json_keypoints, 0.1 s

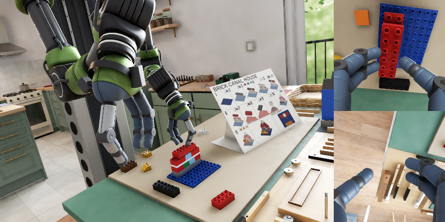R 600 -320 316, 0 0 -100, -33 94 0, 45, tips 0 -32 145, 12 30 146, -12 31 146. L 353 61 133, -3 1 -100, 100 -2 -3, 26, tips 0 23 145, 12 -20 147, -12 -21 147. Base. Camera 921 -531 467, -70 67 -25, 71 68 -17
{"right": {"points": [599.9, -319.2, 436.4, 611.1, -350.4, 316.5, 589.2, -288.7, 316.3], "thumb": [0.0, -32.0, 145.4], "index": [11.5, 30.3, 146.1], "middle": [-11.5, 30.8, 146.3]}, "left": {"points": [357.2, 60.1, 252.7, 376.2, 60.9, 132.0, 330.5, 61.8, 133.5], "thumb": [0.0, 22.6, 145.3], "index": [11.5, -19.8, 146.9], "middle": [-11.5, -20.8, 146.7]}, "base": [0.0, 0.0, 0.000]}

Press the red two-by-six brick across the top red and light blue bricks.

{"right": {"points": [600.0, -319.1, 436.2, 611.2, -350.4, 316.3, 589.4, -288.7, 316.0], "thumb": [0.0, -31.7, 144.7], "middle": [-11.5, 31.0, 146.3]}, "left": {"points": [357.3, 60.1, 252.6, 372.2, 61.0, 132.0, 334.5, 61.7, 133.3], "thumb": [0.0, 18.6, 145.3], "index": [11.5, -13.8, 146.9], "middle": [-11.5, -15.8, 146.7]}, "base": [0.1, -0.1, 0.000]}
